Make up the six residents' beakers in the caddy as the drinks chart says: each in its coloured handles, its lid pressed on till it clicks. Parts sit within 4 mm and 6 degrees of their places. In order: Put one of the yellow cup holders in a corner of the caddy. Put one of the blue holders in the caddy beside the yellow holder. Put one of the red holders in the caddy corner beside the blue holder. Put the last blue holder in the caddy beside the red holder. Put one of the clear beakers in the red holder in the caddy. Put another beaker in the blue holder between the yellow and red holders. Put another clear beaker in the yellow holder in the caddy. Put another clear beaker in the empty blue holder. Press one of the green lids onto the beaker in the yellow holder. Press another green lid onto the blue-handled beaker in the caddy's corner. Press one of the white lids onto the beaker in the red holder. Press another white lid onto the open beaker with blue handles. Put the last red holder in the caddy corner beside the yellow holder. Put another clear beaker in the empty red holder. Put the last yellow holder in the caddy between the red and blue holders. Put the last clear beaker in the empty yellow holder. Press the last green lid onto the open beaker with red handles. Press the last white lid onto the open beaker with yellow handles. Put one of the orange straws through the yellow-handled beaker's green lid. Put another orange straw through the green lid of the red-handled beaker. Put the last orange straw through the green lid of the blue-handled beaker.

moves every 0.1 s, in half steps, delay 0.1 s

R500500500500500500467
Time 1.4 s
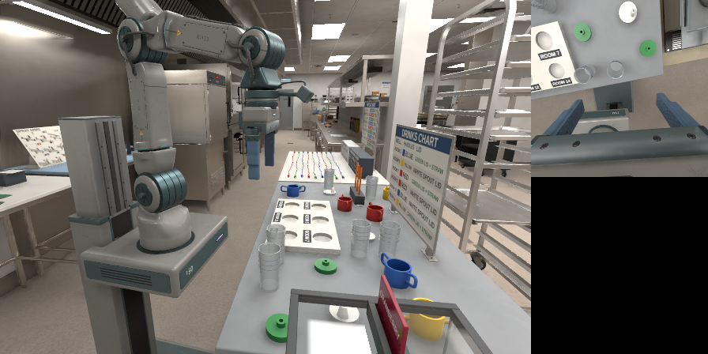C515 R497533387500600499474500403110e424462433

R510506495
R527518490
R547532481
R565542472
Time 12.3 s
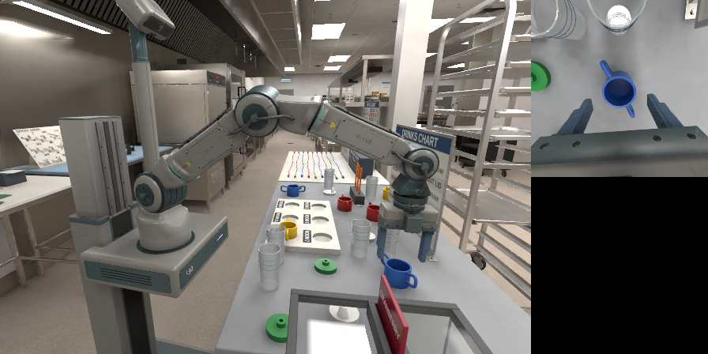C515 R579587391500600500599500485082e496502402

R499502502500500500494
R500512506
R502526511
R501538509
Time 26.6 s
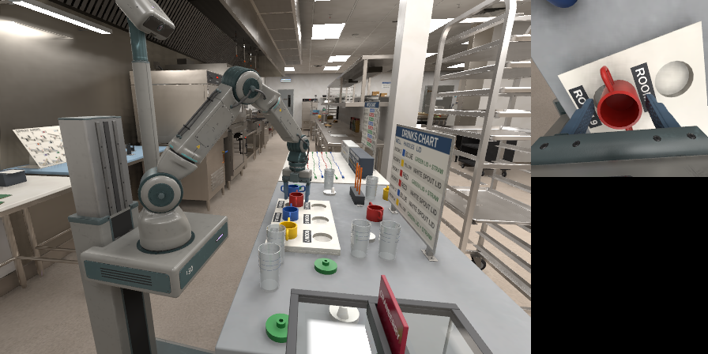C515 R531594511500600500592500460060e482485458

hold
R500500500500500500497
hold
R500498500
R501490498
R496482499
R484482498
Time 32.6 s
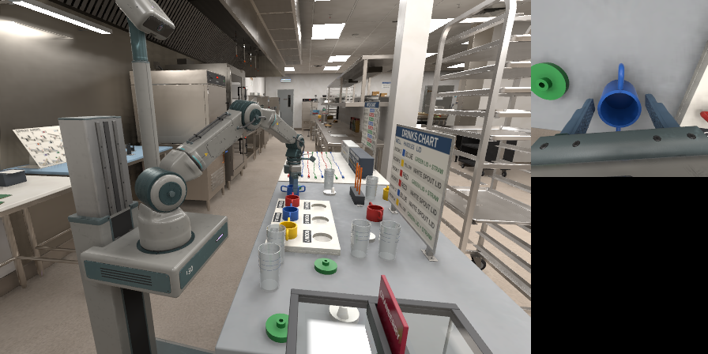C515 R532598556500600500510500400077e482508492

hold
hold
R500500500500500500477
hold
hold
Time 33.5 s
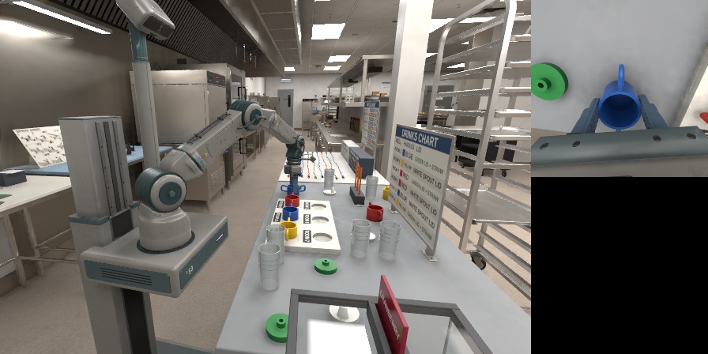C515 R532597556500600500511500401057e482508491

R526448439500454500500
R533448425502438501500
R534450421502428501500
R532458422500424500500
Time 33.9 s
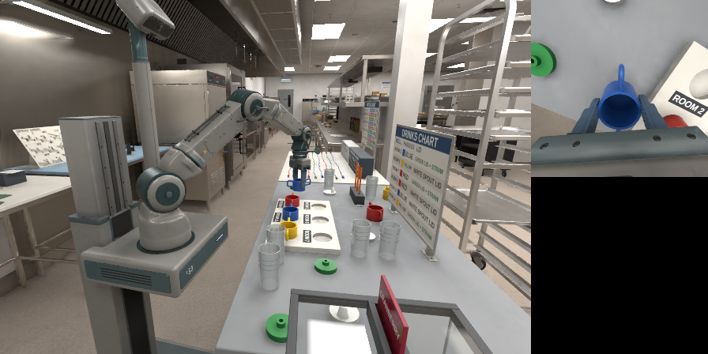C515 R538586542500600501546501411056e483500481

R531466424500424500500
R534478423500424500500
R536492417500424500500
R537508413500426500500
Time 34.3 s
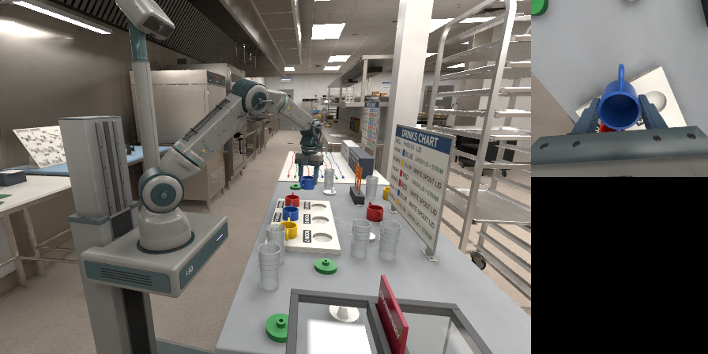C515 R547580523500600500591500458056e488493464

R537526413500430500500
R531538430500446500500
R519542458500470500500
R507532479500486500500
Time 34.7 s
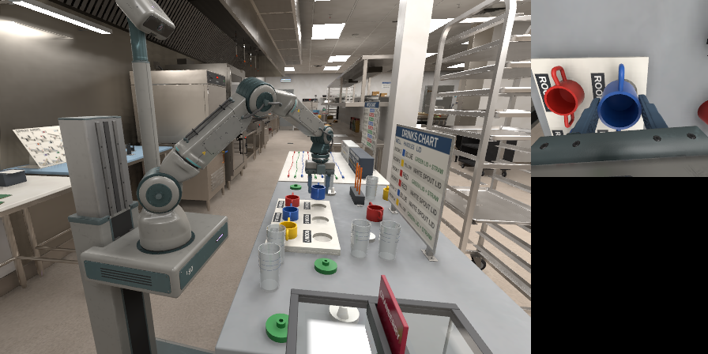C515 R553586509499600500600501494056e492494455

R501516492
R501504498
hold
hold
hold
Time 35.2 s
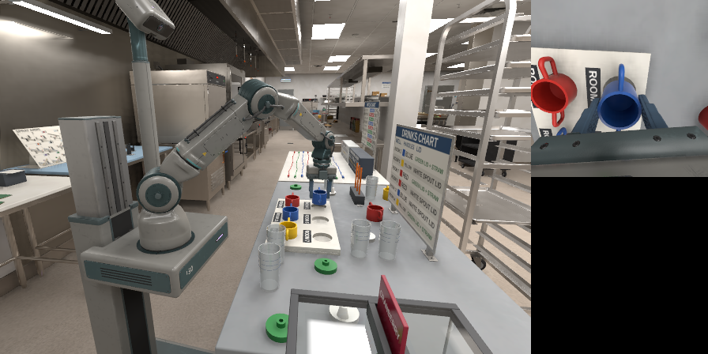C515 R553590507499600500600501498056e494495454

R499508502
R499516502
R499520502
R500518500501502498500
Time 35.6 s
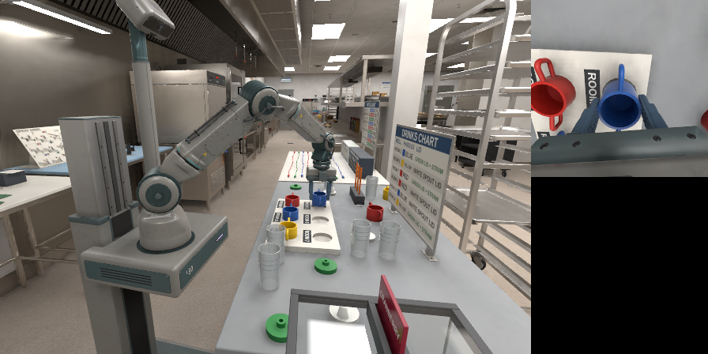C515 R553593508499600500600501498056e495496455

R500516500
R500516500500500500500
R498514499
R501510498
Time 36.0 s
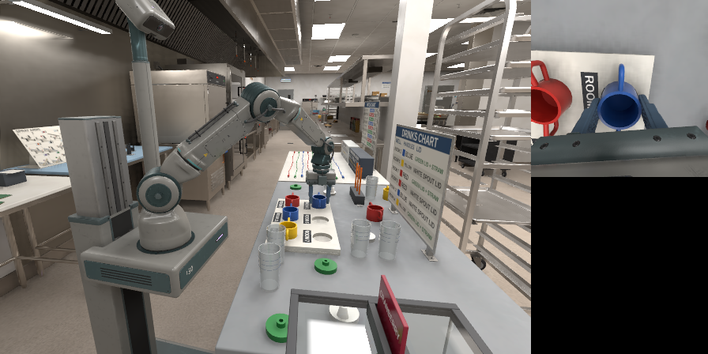C515 R553596508500600500600500498056e496498455

R501504498
R500502500
R500502500
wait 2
R500502500500500500526
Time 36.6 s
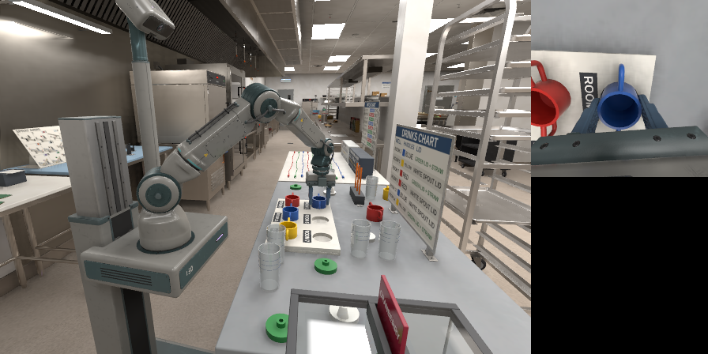C515 R553597508500600500600500498056e496498455

hold
hold
hold
R501488498
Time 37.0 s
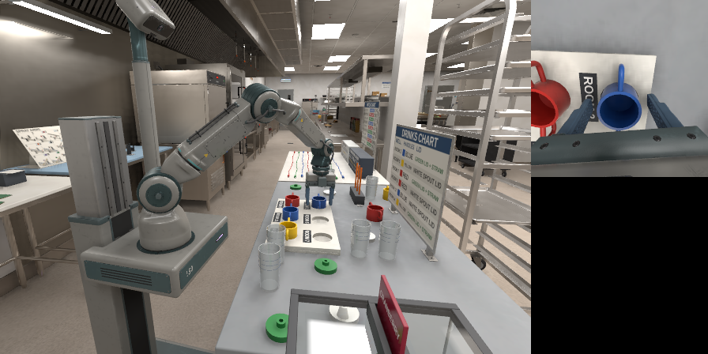C515 R553597508500600500600500498082e496498456

R501470498
R501450485500502500500
R504438465500506500500
R508444441500510500500
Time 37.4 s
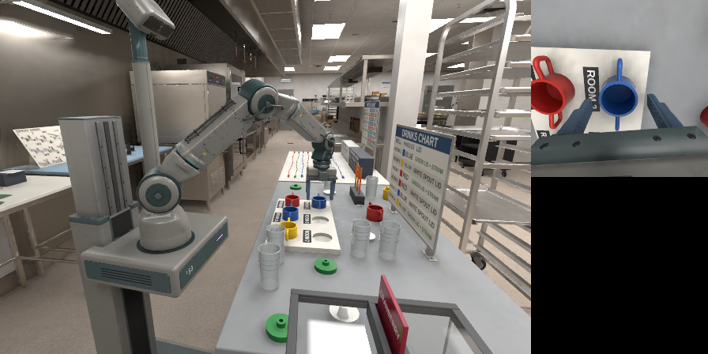C515 R554589505500600500600500496082e494495454

R512464417500516500500
R514478405500520500500
R514482401500524500500
R514484401499526502500
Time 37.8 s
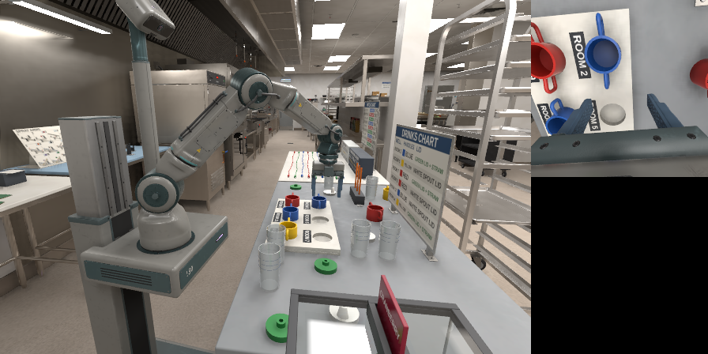C515 R557581485501600500598499481082e488487443

R514484401499526502500
R514484401500528500500
R516482402500528500500
R513484403500528500500
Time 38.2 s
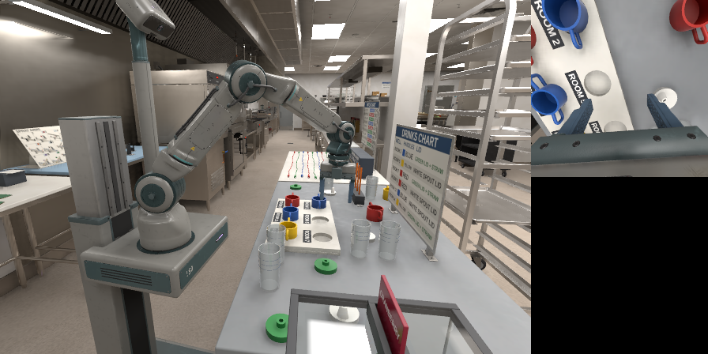C515 R560578463500600500592500461082e485484434

R516486402500528500500
R514484401500526500500
R514484401500524500500
R513486403500522500500
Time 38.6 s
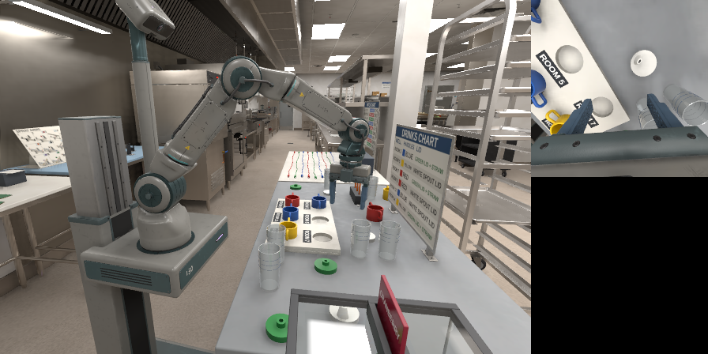C515 R563575444500600501584500445082e484483428

R514488405498520499500
R512498419498516499500
R507510443500508500500
R505514468499504502500
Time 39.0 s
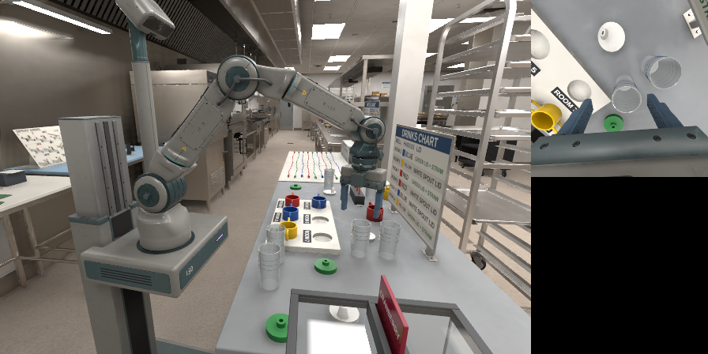C515 R566573425501600500576500435082e484483421

R503508486
hold
hold
hold
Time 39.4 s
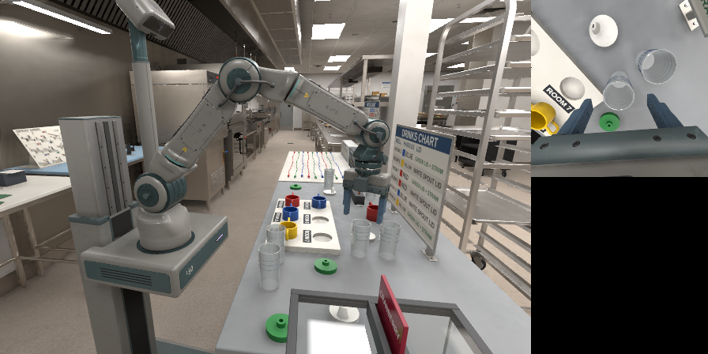C515 R566575423500600500575500434082e485484420

R499514502501500498489
R499528504
R499538502500500500500
R500540500
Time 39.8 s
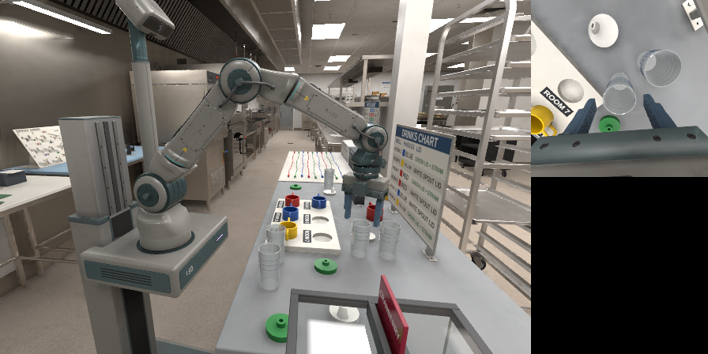C515 R566579423500600500575500434071e485485420

R500534500
R500524500
R500516500
R500508500
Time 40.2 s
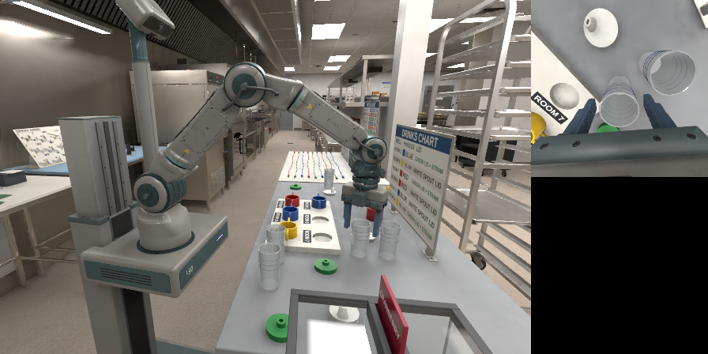C515 R566586423500600500575500434071e488487419

R500502500
R500500500
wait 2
R500500500500500500478
hold
